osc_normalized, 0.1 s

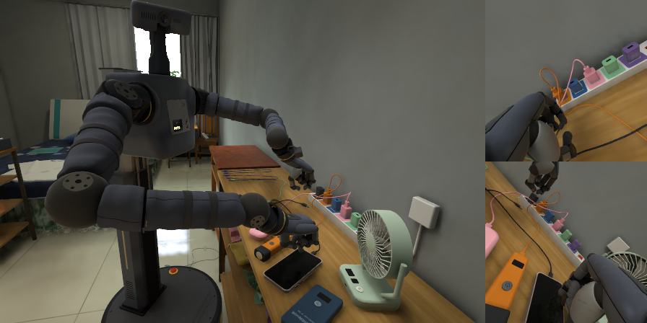R 585 -189 54, 27 19 -94, 62 72 32, 0, tips 21 44 80, 17 46 124, 6 43 75, -10 40 66, -21 34 61. L 558 87 104, 0 -1 -100, -78 -62 0, 5, tips 18 -33 106, 18 -61 108, 6 -43 75, -10 -40 66, -22 -39 59. Base. Camera 593 -755 442, -28 92 -28, 95 30 3

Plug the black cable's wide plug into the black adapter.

[0.000, 0.000, 0.000, 0.000, 0.000, 0.000, 1.00, 0.000, 0.000, 0.000, 0.000, 0.000, 0.000, 0.000, 0.000, 0.000, 0.000, 0.000, 0.000, 0.000, 0.000, 0.000, -0.014, 0.052, -0.015, -0.003, -0.001, 0.095, 0.90, 0.000, 0.000, 0.000, 0.000, 0.000, 0.000, 0.000, 0.000, 0.000, 0.000, 0.000, 0.000, 0.000, 0.000, 0.000, 0.000, 0.000, 0.000]
